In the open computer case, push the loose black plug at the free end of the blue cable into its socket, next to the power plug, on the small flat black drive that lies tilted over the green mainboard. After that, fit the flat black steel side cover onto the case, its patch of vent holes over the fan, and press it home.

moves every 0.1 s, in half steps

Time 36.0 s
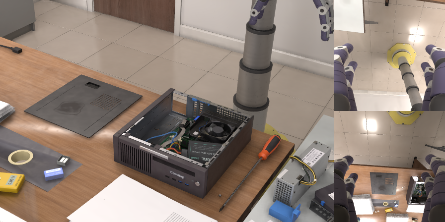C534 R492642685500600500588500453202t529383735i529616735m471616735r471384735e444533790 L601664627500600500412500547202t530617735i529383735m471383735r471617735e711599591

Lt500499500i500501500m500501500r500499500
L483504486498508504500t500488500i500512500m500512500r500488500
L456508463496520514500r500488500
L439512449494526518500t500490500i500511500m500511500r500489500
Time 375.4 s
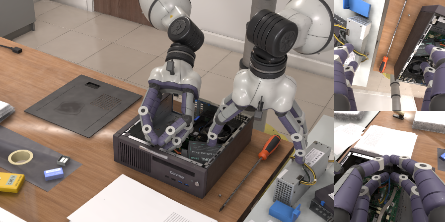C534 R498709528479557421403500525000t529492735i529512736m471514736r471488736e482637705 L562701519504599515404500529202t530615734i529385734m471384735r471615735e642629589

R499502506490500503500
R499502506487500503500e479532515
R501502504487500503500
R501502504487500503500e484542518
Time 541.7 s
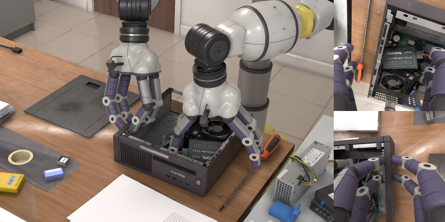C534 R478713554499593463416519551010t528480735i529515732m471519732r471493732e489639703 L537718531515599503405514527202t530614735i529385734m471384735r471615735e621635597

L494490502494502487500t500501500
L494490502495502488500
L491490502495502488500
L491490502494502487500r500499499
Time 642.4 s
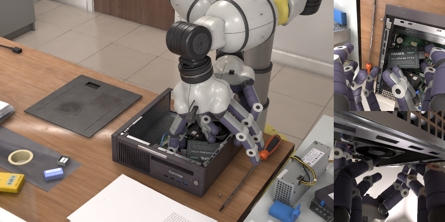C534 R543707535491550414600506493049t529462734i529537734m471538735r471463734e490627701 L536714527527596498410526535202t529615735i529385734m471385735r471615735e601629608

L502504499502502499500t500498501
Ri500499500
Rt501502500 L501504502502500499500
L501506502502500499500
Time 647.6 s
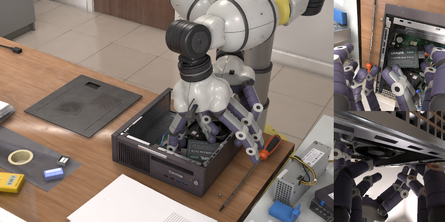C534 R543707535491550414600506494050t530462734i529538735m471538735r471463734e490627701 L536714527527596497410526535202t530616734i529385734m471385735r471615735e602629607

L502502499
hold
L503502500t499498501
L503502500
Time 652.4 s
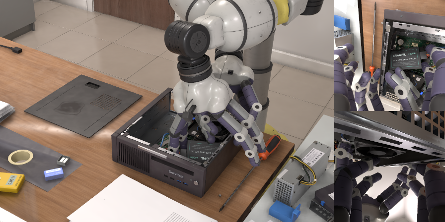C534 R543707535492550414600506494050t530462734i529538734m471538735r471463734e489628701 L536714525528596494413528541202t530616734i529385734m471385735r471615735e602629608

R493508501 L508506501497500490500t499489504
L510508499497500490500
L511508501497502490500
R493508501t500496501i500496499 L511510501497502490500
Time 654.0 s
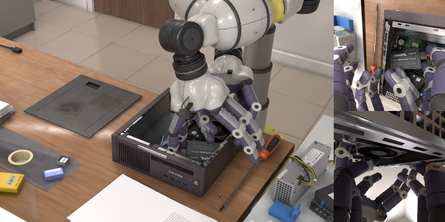C534 R542707535492549413600505494051t529462734i529539735m471538735r471463734e488628702 L536713525532594490415533540202t529617734i529385734m471385735r471615735e600628609

R491508502t502496501 L514512501497500487500
L514512501497500487500
Ri500492498 L514512501496500485500t499486504
R490508501
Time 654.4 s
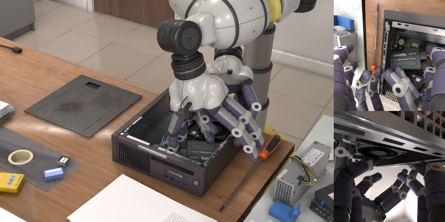C534 R542707535492549413600505494051t530463734i529539735m471538735r471463734e488628702 L536712525533594490415534540202t530617734i529385734m471385735r471615734e597628611

Lt499486505
Ri500491498 L517514502
Rt501495502
Lt499485505
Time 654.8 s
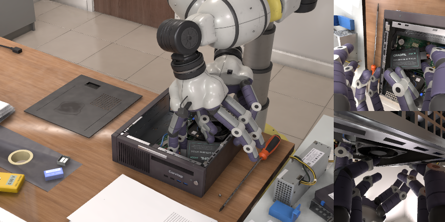C534 R542707535492549413600505494051t530463734i529539735m471538735r471463734e488628702 L536712525533594489415535539202t529617734i529385734m471385735r471615734e598628610

Rt500495502
Ri500490498 L517514502497500487500t499485504
L517512502r500501500
R490508501t501495501
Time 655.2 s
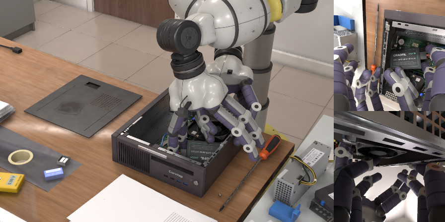C534 R542707535492549413600505494051t529463735i529539735m471538735r471463734e488628702 L536712525533594489415535539202t529616734i529385734m471385735r471615735e598628610

Ri500490497
Ri500489497 L517510502497502487500
hold
L517510499497500487500
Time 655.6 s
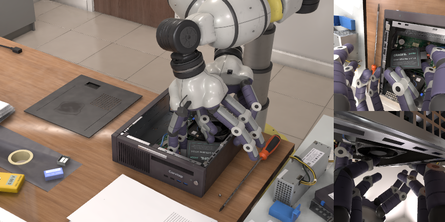C534 R542707535492550413600505494051t529462735i529539735m471538735r471463734e488628702 L536712525534593488415536539202t530617734i529385734m471385735r471616734e599628609

L516510500t499484505
Ri500489497 Lr500499500
hold
Ri500488497 Lt499483505
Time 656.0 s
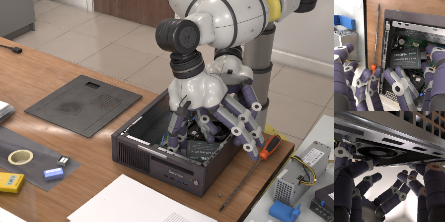C534 R542707535492549413600505494051t529462735i529539735m471538735r471463734e488628702 L536712525534593488415536539202t530617734i529385734m471385735r471616734e598628610

Rt501496501
hold
L517510499
Ri500488496 Lt499482505
L518508500r500499501
hold
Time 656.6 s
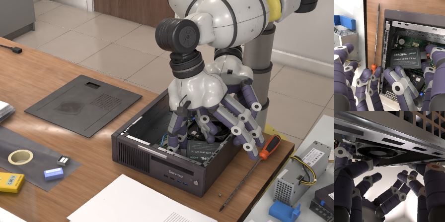C534 R542707535492549413600505494050t529462735i529538735m471538735r471463734e488628702 L536712526534593488415536539202t530617734i529385734m471385735r471615735e598628610

Rt501496500 L517508499r500500501
Lr500500499
L517506499t499482506
L518506500497502487500
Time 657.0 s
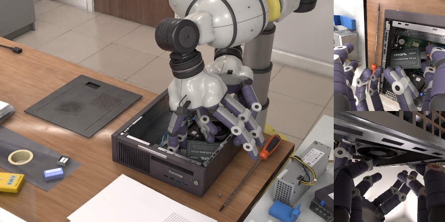C534 R542707535492549413600505494050t529462734i529538734m471538735r471463734e488628702 L536712525535593488415537539202t530617734i529385734m471385735r471615734e598628610

Rt501497501 Lt498481506r500501500
L517508499498500488500
Rt501497502i500488497
hold
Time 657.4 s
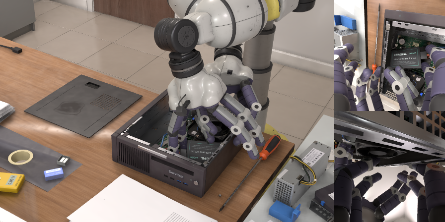C534 R542707535492549413600505494050t529462734i529538735m471538735r471463734e488628702 L536711526535593488416537539202t530617735i529385734m471385735r471616734e597628611

hold
Ri500487496
hold
Le475516521
Lt498480505
hold
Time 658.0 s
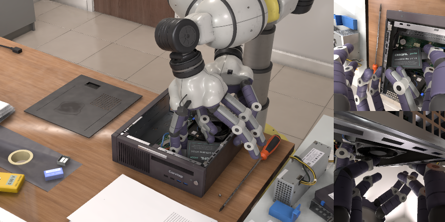C534 R542707535492549413600505494050t529462735i529538734m471538735r471463734e488628701 L537711525535593488415537538200t530611737i529385734m471385735r471616734e597629611

Lt498487503e477516519
Lt498489503
Rt502497501 Lt499490502e475514521
Ri500487496 Lt499492502
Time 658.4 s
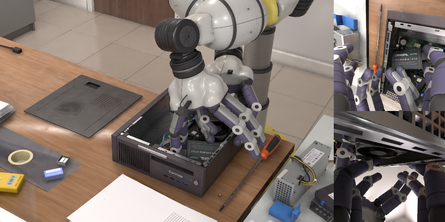C534 R542707535492549413600505493050t530462735i529538734m471538735r471463734e488628701 L537711525536593488415537538200t529610736i529385734m471385735r471616734e596632612

Lt499492502e477510519
Ri500486496 Lt498494502
L511508504t498494501
L509508505497504487500t499495501
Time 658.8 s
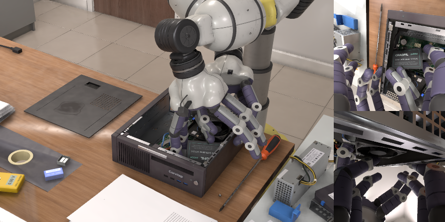C534 R542707535492549413600505494050t530462735i529538734m471538735r471463734e488628701 L537711525536593488416538538201t529611736i529385734m471385735r471616734e596633613

Rt501497500 L508508506t499495501
L508506506498502486500t499495502
L508508506t498496502
Rt500498501i500486497 L506506508496504485500t498496501
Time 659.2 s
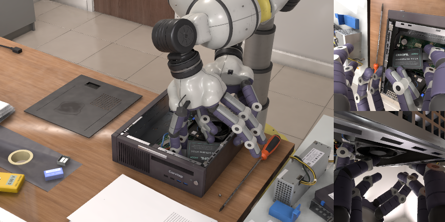C534 R542707535492549413600505494050t530462734i529538734m471538735r471463734e488628701 L537711525538592488416540537202t530613735i529385734m471385735r471616734e589629618

L508508506t498497501e472502526
L511508507497504487500e471498527
L508508509497504487500t499496501e484508516
Ri500487497 L509508508494504487500t499497501e497524503
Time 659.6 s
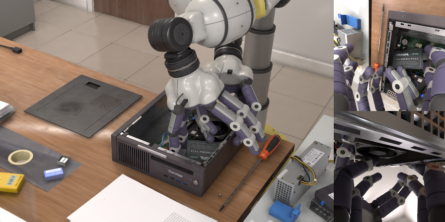C534 R542707535492550414600505494050t529462734i529537735m471538735r471463734e488628702 L536710525541590485418543537202t529614735i529385734m471385735r471616734e587628620

L509510508r500499500e498522501
Rt501499501 Le492512506
Ri500488497 L509512505499504490500r500498501
hold
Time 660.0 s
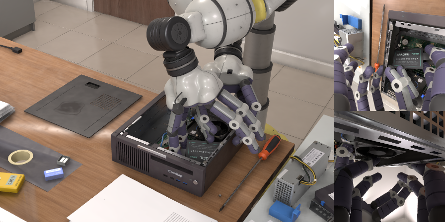C534 R542707535492550414600505494049t529462735i529537735m471538735r471463734e488627702 L536710526541590484418544536202t529615735i529385734m471385735r471616734e588630619

Ri500489497 Lt499497501
hold
hold
Rt501500500 Lr500497501
R493506498 Lt500498501e497512505
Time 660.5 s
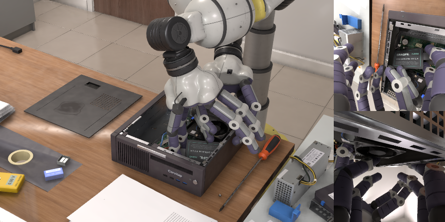C534 R542707536492550414600505494049t530462735i529537735m471538735r471463734e488627702 L536710526541590485418544537202t529615735i529385734m471385735r471616734e587630619

L511510504501504492500
Ri500490496
R495506497i500490497 L508508504501502494500
Ri500491497
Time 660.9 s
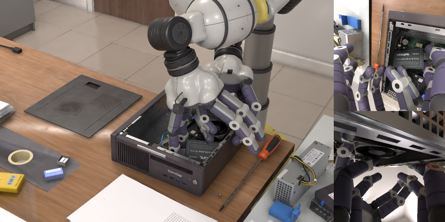C534 R542707535492550414600506493049t530462735i529536734m471538735r471463734e488628701 L536710526540590485418543537202t530616735i529385734m471385735r471614735e590632617

L510506502501502494500t499497501
R496506498 L507504502502502496500r500500501
Rt501501500i500492498
R497506497 L504504502503502497500r500499500e485480510
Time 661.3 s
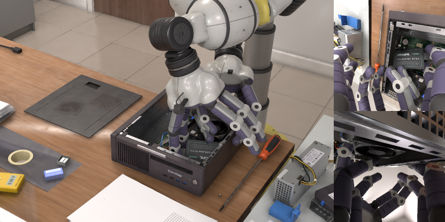C534 R542707535491550414600506493049t530462735i529536734m471538735r471463734e488628701 L537710526540591485418542538202t530616735i529385734m471385735r471616735e591633616

L504502502e491484505
L506500501502500499500
Ri500493498 L507502499504500502500
Rt500501501i500493499 L506500498505502503500
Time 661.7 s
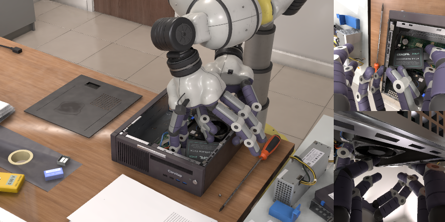C534 R542707535491550414600506493049t530462734i529536734m471538735r471463734e488627701 L537710525538592487417540538202t530616735i529385734m471385735r471615734e593631615

Ri500494499 L506500498505502503500t499497501
R499506498 L506500498505502503500
L506500498505500503500r500499501
Ri500495499 L504500499504500505500
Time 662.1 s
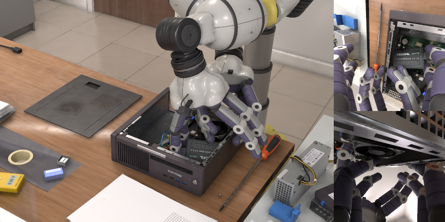C534 R542707535491550414600506493048t529463735i529536734m471538735r471463734e488628701 L537710525535593490416536539202t529615735i529385734m471385735r471617734e596632612

L503502500504500505500
Ri500496499 L503506500504498505500t499498501
Rt500500499 L498506501504498505500r500497501
L498506501504498505500t499499500r500497501
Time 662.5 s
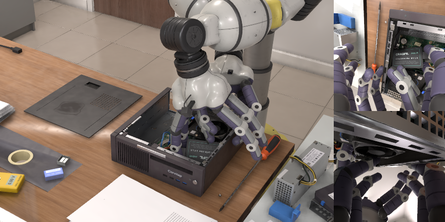C534 R542707535491550414600506493048t529462735i529536734m471538735r471463734e488628701 L537711525532594492414532539202t529612736i529385734m471385735r471615735e599634610

Ri500497499 L500506500505498506500
L498506501505500506500t500502499r500498500
Ri500498500 L498506501504500505500
L498506501504498505500t501503499
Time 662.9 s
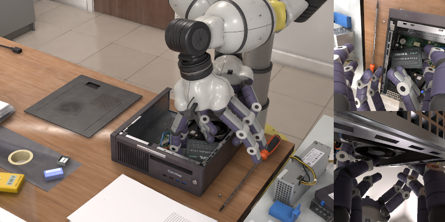C534 R542707535492550414600506494048t529462734i529536734m471538735r471463734e488628701 L537712526528596495412528539202t529613735i529385734m471385735r471613735e601634609

Ri500498500 L497506503504498505500
L498506501504498505500t500503499r500502500
Ri500499499 L498506501502498506500t500501500
Rt501500501i500499500
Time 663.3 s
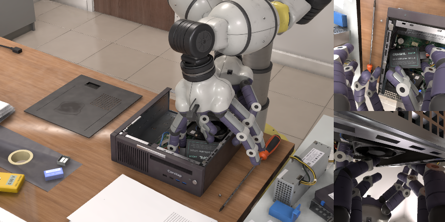C534 R542707535492550414600506494049t529462734i529537734m471538735r471463734e488628701 L536713526524597497410524538202t529616735i529385734m471385735r471615735e603635608

L500502500501500502500
Ri500499500
hold
hold
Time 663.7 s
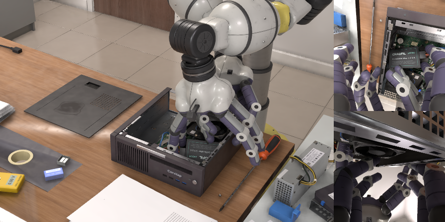C534 R542707535491550414600506494049t529463735i529537735m471538735r471463734e488628701 L536713526524597498410523538202t529616735i529385734m471385735r471615735e603636607

Rt501500500i500499499 L502502499
hold
Ri500500499
hold
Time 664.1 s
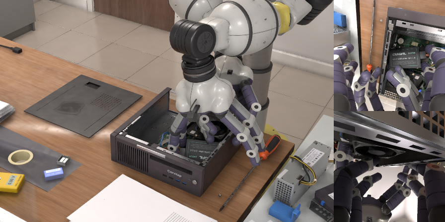C534 R542707535491550414600506494049t530463735i529537734m471538735r471463734e488628701 L536714526524597498410523538202t529616735i529385734m471385735r471615735e603636607

Ri500500501
hold
Rt500499500 L500502500501500502500
L500504500503500503500
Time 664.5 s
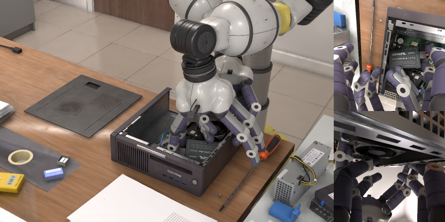C534 R542707535491550414600506494050t530463735i529538735m471538735r471463734e488628701 L536714526523597498410522538202t529616735i529385734m471385735r471615735e604636607

L500506500503500503500
L500504500503500503500
L500504500505498503500
L500506500505498503500
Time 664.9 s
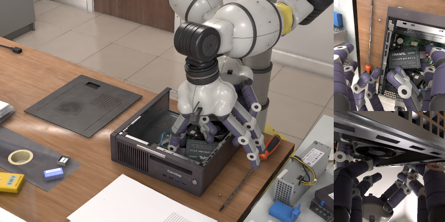C534 R542707535492550414600506494050t529462734i529537735m471538735r471463734e488628701 L536715527521598502409519538202t529616735i529385734m471385735r471615735e604636607

L498504501503500503500
L500504500503500503500
L500506500503500503500
L498506501503500503500
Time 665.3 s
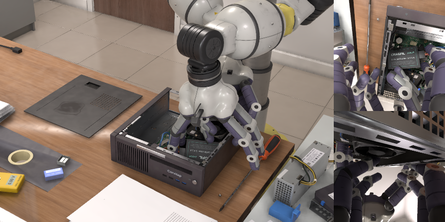C534 R542707535492550414600506494050t529462734i529537735m471538735r471463734e488628701 L536716527518598504409516538202t529615735i529385734m471385735r471615735e605636606

L503508500503498503500
L503508500504498505500
L500508500504500505500
L502508499503500503500t501500499
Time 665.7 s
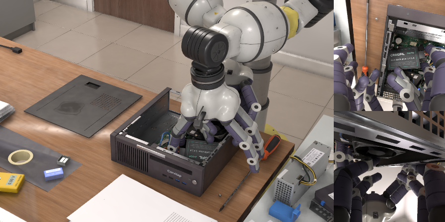C534 R542707535492550414600506494050t529462734i529537735m471538735r471463734e488628702 L536717527515599506408512537202t529615735i529385734m471385735r471615735e607637605

Rt501500500 L501508502503500503500
L501508502503500503500
hold
L500502500501500502500
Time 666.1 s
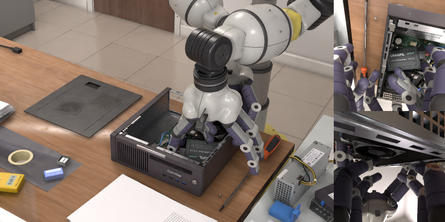C534 R542707535492550414600506494050t530462734i529537735m471538735r471463734e488628701 L536718527513599507408509537202t530615734i529385734m471385735r471615735e609638604

Lt499499501
hold
hold
hold
Rt500500501
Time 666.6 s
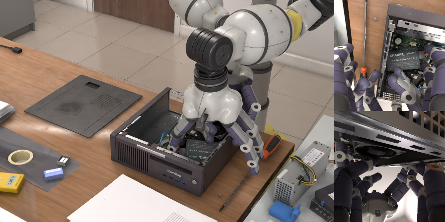C534 R542707535491550414600506494050t530462734i529537735m471538735r471463734e488628702 L536718527512599508408509537202t530615735i529385734m471385735r471615735e609639604

hold
L501504502
hold
hold
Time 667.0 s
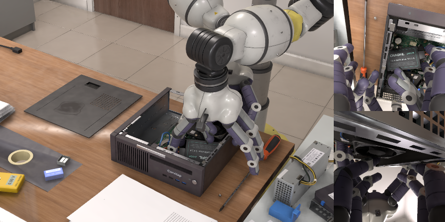C534 R542707535491550414600506494050t529462735i529537735m471538735r471463734e488628701 L536718527512599508407509537202t529615735i529385734m471385735r471615735e610639604

Rt501500500
hold
L503504500t499500500
hold
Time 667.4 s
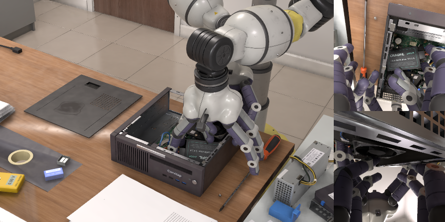C534 R542707535491550414600506494050t530462735i529538735m471538735r471463734e488628701 L536718527512599508407509537202t529615734i529385734m471385735r471615735e610640604

L503504500
Rr500499500 Lt500500501
R499506498 L503504500500502497500
hold
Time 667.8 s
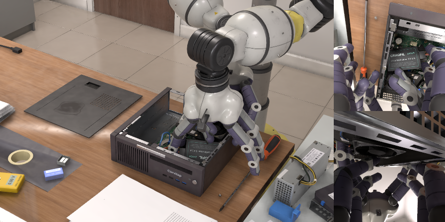C534 R542707535491550414600506494050t530462735i529537735m471538735r471463734e488628701 L537719527512599508407509537202t529617735i529385734m471385735r471615735e610640604

L503504500r500500499
R498506501t501500500 L504506499497500497500t500498500
Rr500498501
Rt501500499i500500499 L503506500500502497500
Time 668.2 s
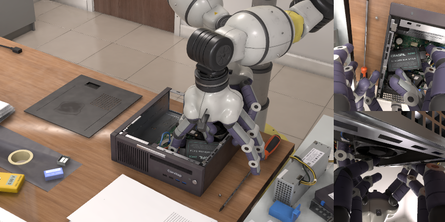C534 R542707535491550414600506494050t530462735i529538735m471538735r471463734e488628702 L537719527513599507407509536202t529617734i529385734m471385735r471615734e611640603

Lt500497501
Lt500496501r500500501
hold
Rt500500501 Lr500499501
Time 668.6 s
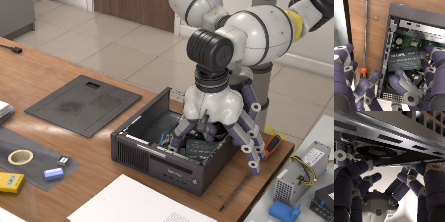C534 R542707535491550414600506494050t530462734i529538734m471538735r471462735e488628702 L537719527513599508407509537202t530616734i529385734m471385735r471616734e610639604

Lt500496501
Rr500499500 L504504499497502497500
L502502499496502495500t500496502
Rt501499500 L502500499496502493500
